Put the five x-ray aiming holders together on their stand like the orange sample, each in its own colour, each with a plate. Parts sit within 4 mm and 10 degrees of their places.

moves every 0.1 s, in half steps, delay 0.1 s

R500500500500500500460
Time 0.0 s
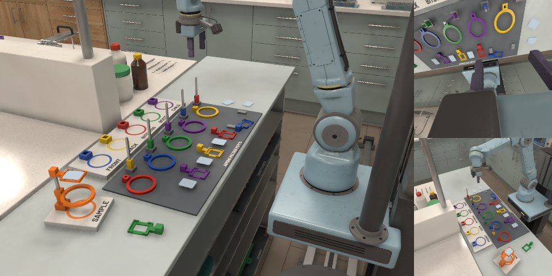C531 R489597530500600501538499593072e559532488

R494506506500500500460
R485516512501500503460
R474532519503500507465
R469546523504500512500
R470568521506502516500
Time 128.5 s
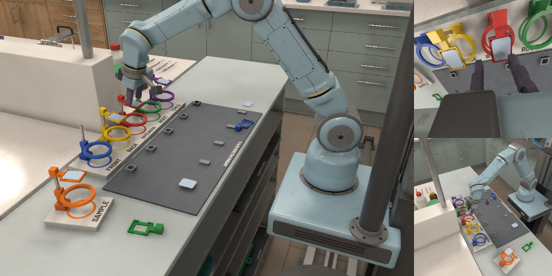C531 R444626504475596510540501592040e531545483

R561522413496498488500
R560520410496500488500
R560520410496500488500
R562522411495498490500
R562522411495498490500
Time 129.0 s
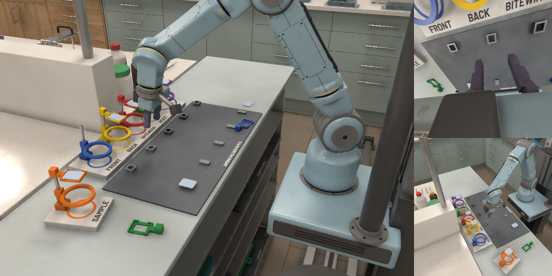C531 R460631480486599506539500592040e538539473

R559524412496498488500e518492464
R558526414496498488500
R561526413496498488500
R559528416497498491500
R555534419497500491500
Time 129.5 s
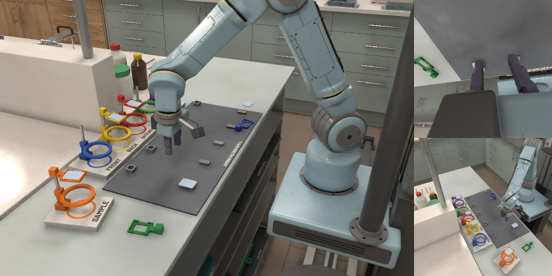C531 R477638455496600502538500593040e544537465

R546536432
R531536451
R516524475
R504512493
hold
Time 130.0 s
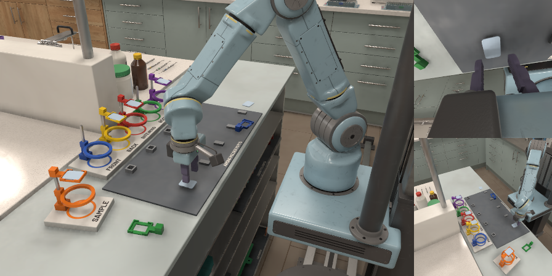C531 R488647439500600500538500593040e543538458

hold
hold
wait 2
R500500504500482500500
R501500510500460500500
R501500510500444500500
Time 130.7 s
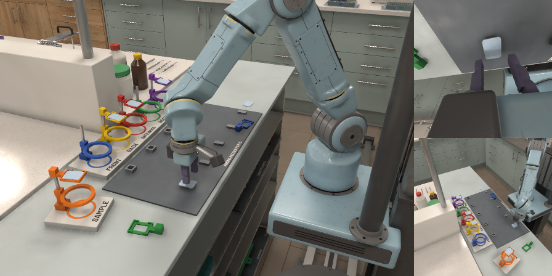C531 R488647440500600500533500595040e543539458

R501500506500436500500
R500500504500432500500
R500500504498432499500
R500500504498432499500
R500500504500432500500
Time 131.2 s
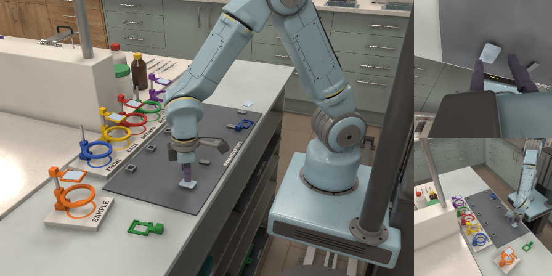C531 R488647442500600500474500596040e541539464

R501500506499432502500
R501500506499434502500
R500500504500434500500
R500500504500432500500
R500500504500432500500
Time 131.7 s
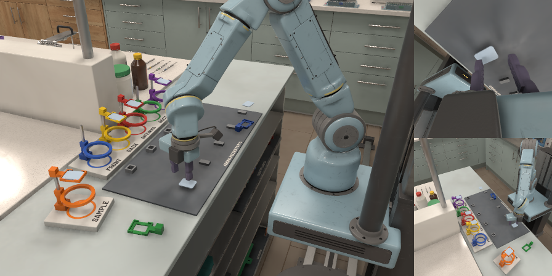C531 R488647443500600500421500561040e540539469

R501500506500432500500
R500500504499434502500
R500500504499434502500
R500500504500434500500
R500500504500434500500
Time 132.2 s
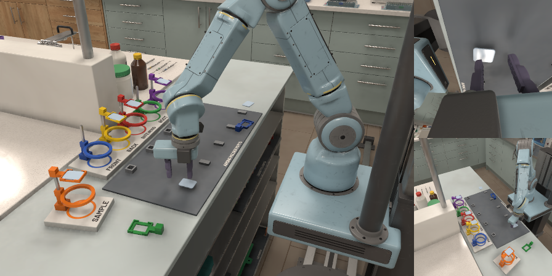C531 R488647444500600500400500500040e538539474

R500500504498432499500
R501500506498432499500
R500500504500432500500
R500500504500432500500
R500500504500432500500
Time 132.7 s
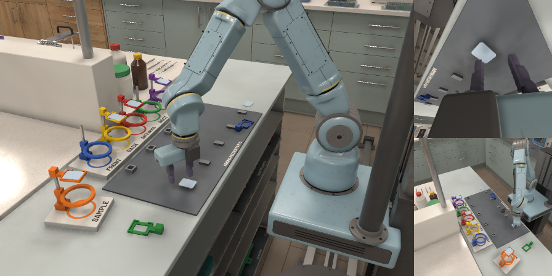C531 R488647445500600500420500440040e537541480

R500500507499434502500
R500500514499448502500
R499502523500468500500
R500502519499486497500
R499500509
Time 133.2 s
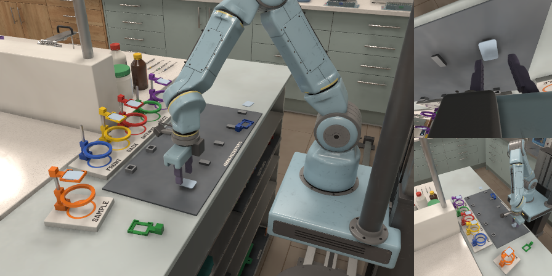C531 R487648449500600500461500408040e536542486

R499500502500500500500
R500500500
hold
hold
hold
R507512497
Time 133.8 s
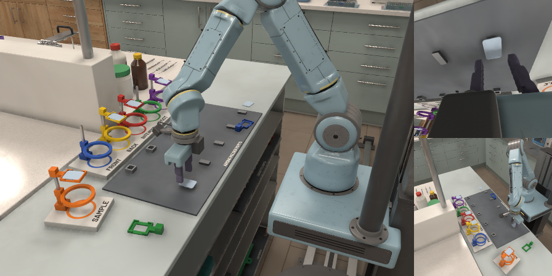C531 R487648450500600500462500407040e536542487

R510524495
R508524495
R502518497
R500512496
R499506494
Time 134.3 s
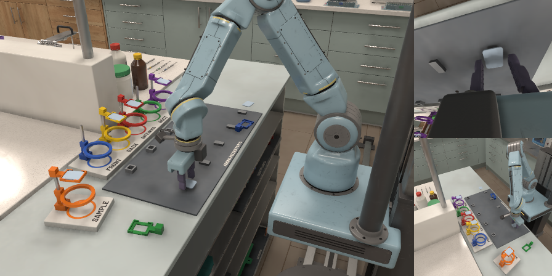C531 R489653449500600500462500407040e533543486

hold
hold
R500500500500500500489
hold
hold
hold
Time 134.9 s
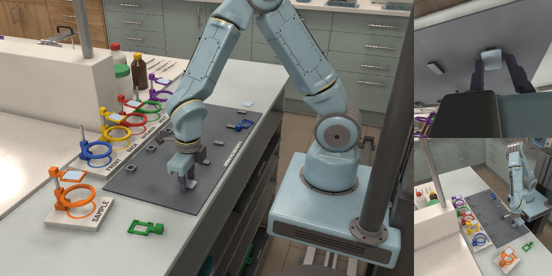C531 R489653448500600500462500407033e533544486

R500500500500500500497
hold
hold
hold
R500484500
R498468499
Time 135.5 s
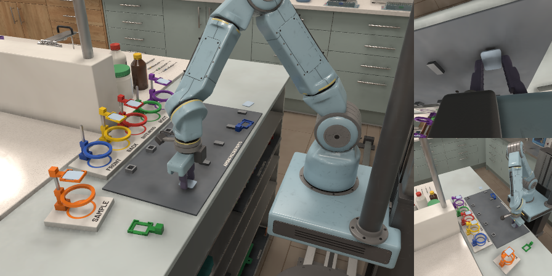C531 R489653448500600500462500407030e533544486

R492464490501500498500
R483470475502496497500
R466484449504492493500
R451496428507492490500
R441506414506490487500
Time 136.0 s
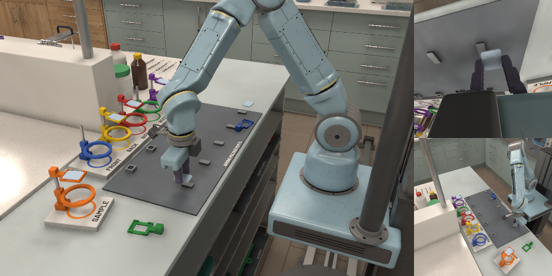C531 R485645443503600502465502406030e532544484

R442508413506488487500
R443508415507490490500
R443510415507490490500
R453516429504494493500
R464522448500496496500
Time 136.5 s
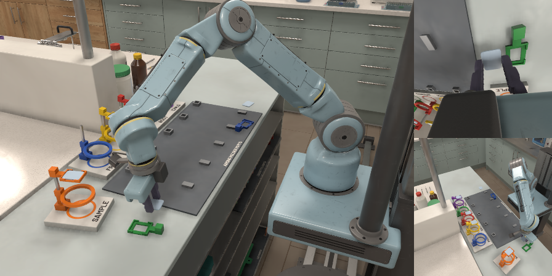C531 R469647419514599509475512404030e513560467

R481516474
R494508491
R500502500
hold
hold
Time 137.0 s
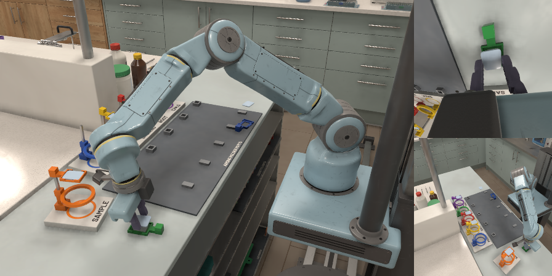C531 R464651412516598509477513404030e508567461

hold
hold
R497510501502500501500
R497518501
R498516499502498501500
R500508500
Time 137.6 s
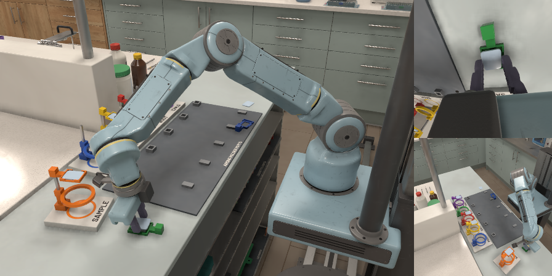C531 R463653412515598510477514404030e508568460

R494504501
R491502503500500504500
R494502501503498514500
R498502499505498522500
R499504494502498516500
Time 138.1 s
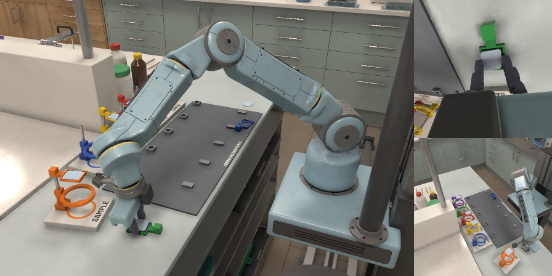C531 R462654412508599512477514404030e508568460

R499502494497500505500
R498506496485500505500
R499508497477500506500
R502506501483500504500
hold
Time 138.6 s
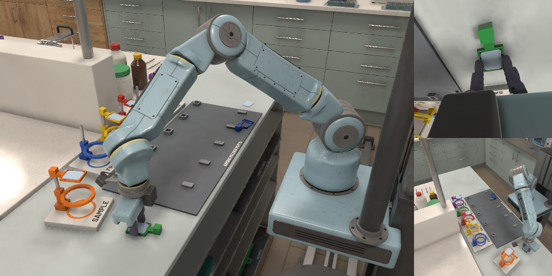C531 R462656411500600501477501403031e509565463

hold
hold
R500500500500500500505
hold
hold
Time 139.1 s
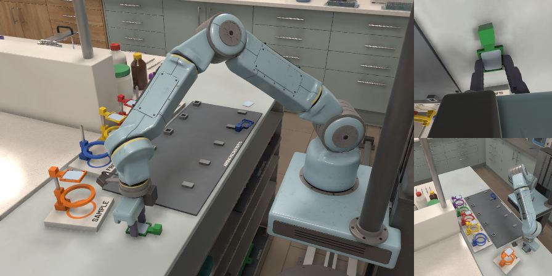C531 R462656411500600500477501403035e509565465

hold
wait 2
R501492503499500494500
R506486502497498486490
R518486498495500482500
R530492491496500483500
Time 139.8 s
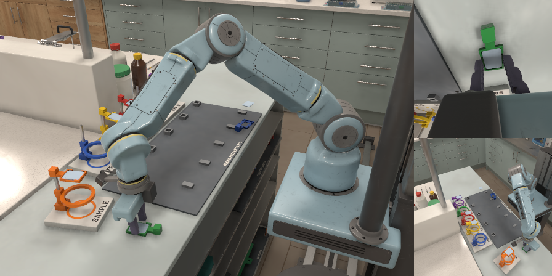C531 R463654411507600499478500403028e509566466

R540498486496498483500
R542504482495498485500
R530506486497500491500
R516506489
R509506494
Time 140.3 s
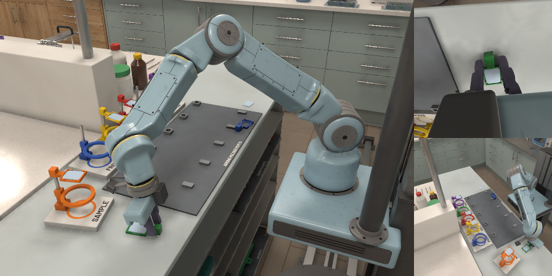C531 R472654408518598496478500402026e508566467

R504502498
hold
R498500499500500500474
hold
R500500500
hold
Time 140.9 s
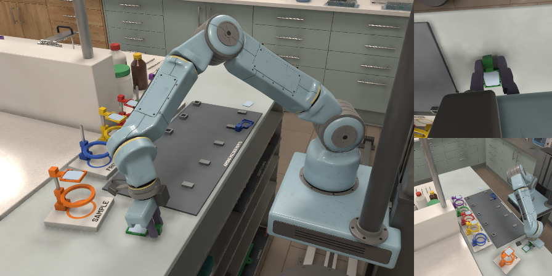C531 R473655407519598496478500402019e508567466

hold
hold
hold
hold
R500484500
R499466502500502500500
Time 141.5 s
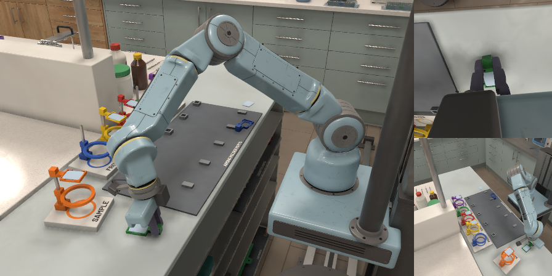C531 R473655407519598496478500402015e508566466

R499446509502508501500
R496434521504516500500
R489434547508532503500
R485446571509546504500
R484458580511556505500
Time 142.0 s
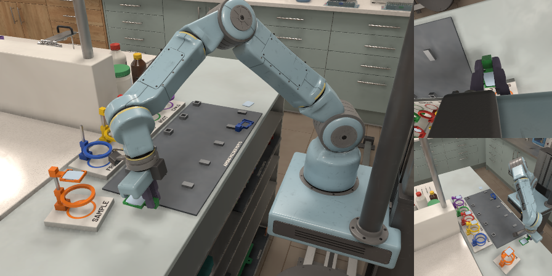C531 R471639415516599496460503408015e515558469

R483468577512560503500
R482476576511562505500
R481480578510562507500
R483482577508560505500
R482484579508562505500
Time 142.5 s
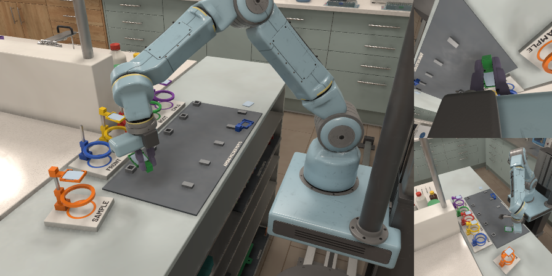C531 R467631436510600498416507446015e525549476

R482486579508562505500
R482486579508562505500
R481488581507562507500
R482488579505562508500
R484488580505562508500
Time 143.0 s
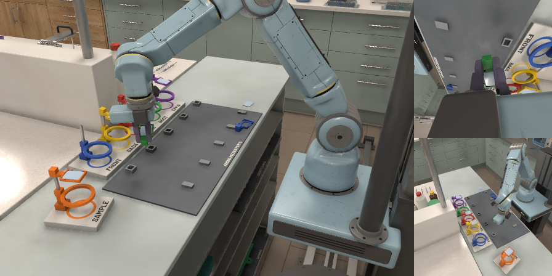C531 R462627459503600501400503503015e531544481

R482490579505562508500
R481490581502562508500
R481490581502560508500
R481490581502562508500
R482492579500562507500
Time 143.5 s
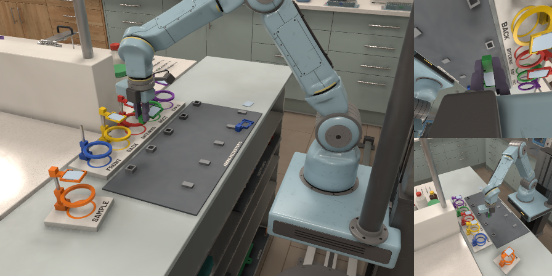C531 R457624481497600503419495559015e535543485

R482492579499562509500
R481492581498562511500
R481492581498562511500
R481492581496562509500
R482492579496560509500
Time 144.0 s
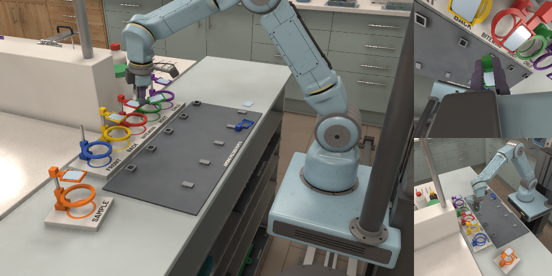C531 R452622503490599505467492594015e534544490

R483492582495562511500
R482494583493562510500
R481492585493558510500
R479492596495550508500
R479494599495540508500
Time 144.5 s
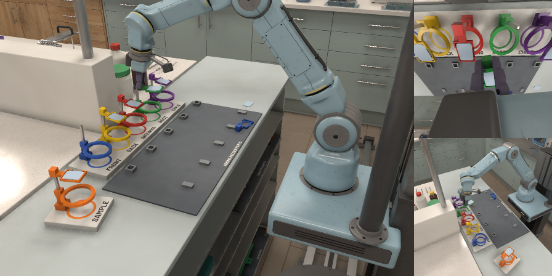C531 R447620527484598507524497597015e531547495

R481500588497524505500
R487502565499510502500
R492504538
R497504512
hold
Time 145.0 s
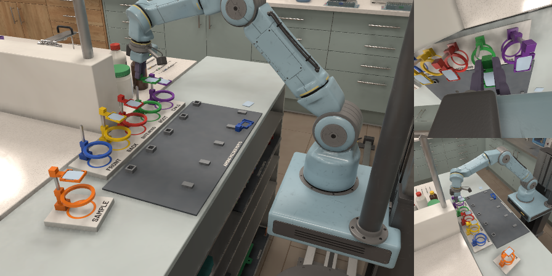C531 R444620544482598508539500592015e525555505

hold
hold
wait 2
R496504488504500505500
R492508476506502509500
R490510475505502508500
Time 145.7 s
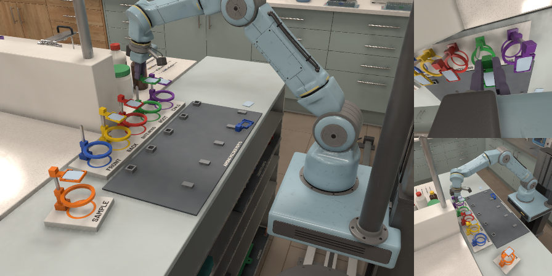C531 R443620543481598509539499592015e526554504

R494510484
R496514495
R498516499
R500520500
R500518500501500503500
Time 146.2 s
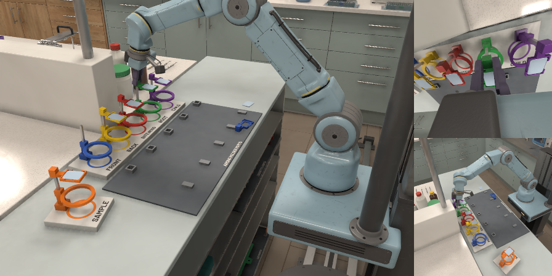C531 R442624540477597511539499592015e526553502

R500512500502500504500
R500508500502500504500
hold
hold
R500500500500500500511
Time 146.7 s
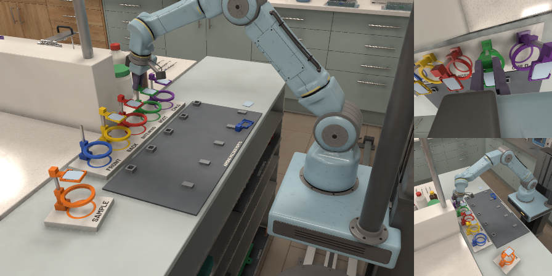C531 R442627540475596512539499592015e526553502

hold
hold
hold
hold
hold
R509492494
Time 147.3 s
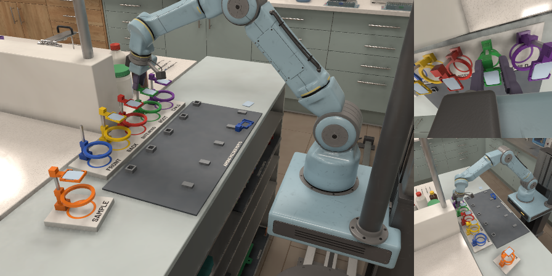C531 R442627540475596512539499592026e526553502

R519484486500500500514
R522476484
R522476488
R529488500500498500500
R541502510501494498500
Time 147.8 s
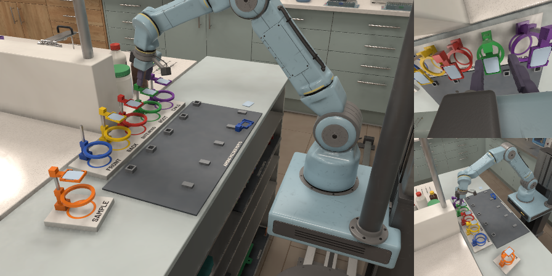C531 R447622537474596512539499592040e531548499

R562514521502484494500
R584522525504472491500
R593526529505462489500
R598528530506454487500
R596530531506452487500
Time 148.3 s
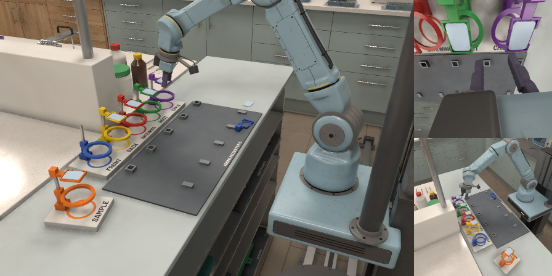C531 R467627543479597510515493599040e542542502

R595530530506452487500
R595530530503452488500
R595528530503452488500
R598530530501452487500
R596530529500452488500
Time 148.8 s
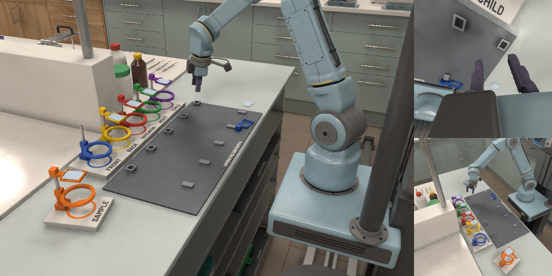C531 R494636551487599506469490595040e554539508

R596530531499450490500
R596530531499450490500
R593530529499452490500
R595530530499452490500
R595530530498458492500
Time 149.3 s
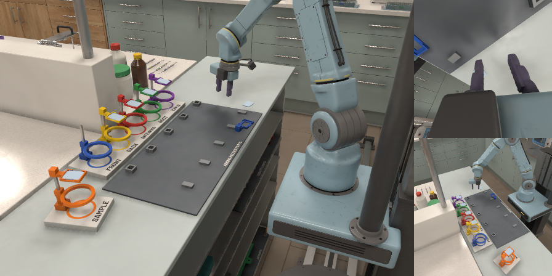C531 R521644560496600502429496570040e565538515

R590530530497466493500
R578526527498478496500
R561518520
R534510510
R514504504
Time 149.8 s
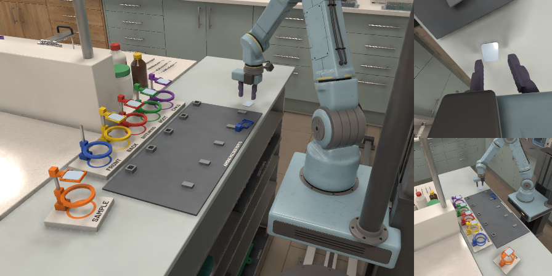C531 R542651566500600499415500553040e574539522

hold
hold
hold
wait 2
R498514496500504500500
R495526492500506500500
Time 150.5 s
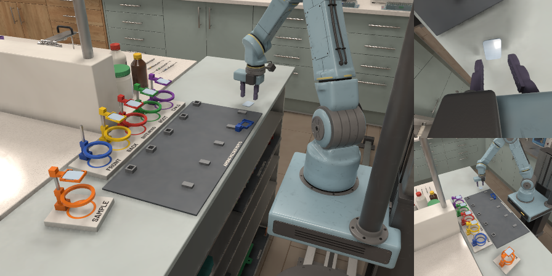C531 R543651567500600499415500553040e575539522

R494526494500504500500
R495520497
R496512500
R496506502
hold
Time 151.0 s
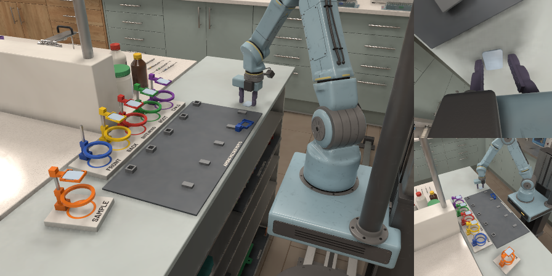C531 R541657565500600499417500556040e572541525

hold
R499502502500502500489
hold
hold
hold
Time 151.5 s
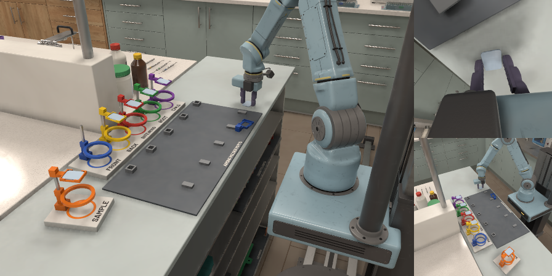C531 R541657566500600500417500556031e572542525

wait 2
R501486498
R501472498
R499468490
R497472479497500498500
R492480450492498497500
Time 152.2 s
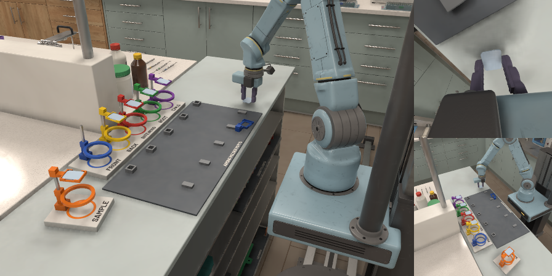C531 R541652565500600500418500557031e573539522

R489488421489500498500
R488494404487500499500
R487500399485500497500
R485504398485500497500
R486504400485500497500
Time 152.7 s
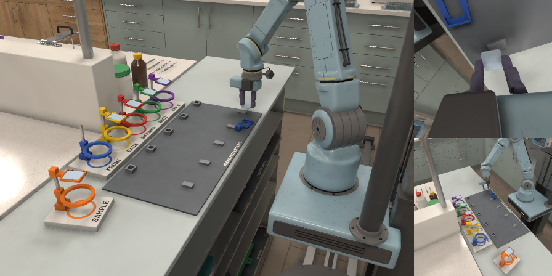C531 R538649544502599489417507556031e573535512

R490502415
R491502437496500500500
R493500462
R497500486
hold
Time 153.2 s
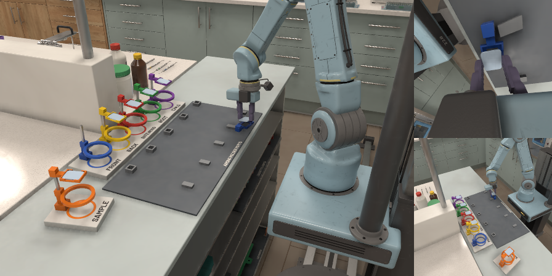C531 R535650524503598482417512555031e572533506

hold
hold
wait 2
R501508503501500498500
R501514503501498498500
R499514502
